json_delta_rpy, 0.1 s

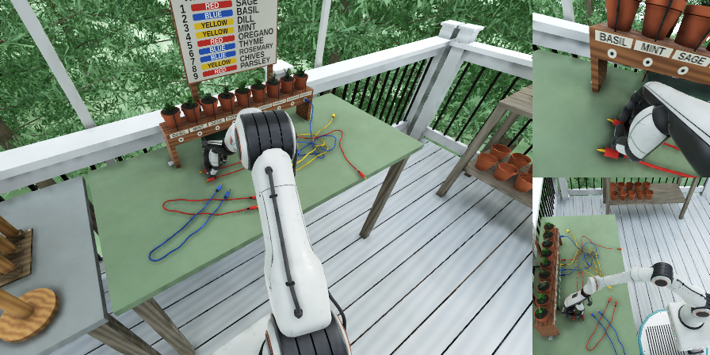R 804 -103 0, 5 38 -92, 99 -15 -1, 0, tips 26 52 154, 26 82 157, 9 61 105, -14 57 94, -30 55 84. Base. Head -33 44. Camera 11 111 721, 61 -39 -69, -54 -84 0

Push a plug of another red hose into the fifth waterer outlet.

{"arm": {"thumb": {"thumb_x": 0.1, "thumb_y": -3.5, "thumb_z": 0.2}, "index": {"index_x": 0.5, "index_y": 2.4, "index_z": 0.1}}}
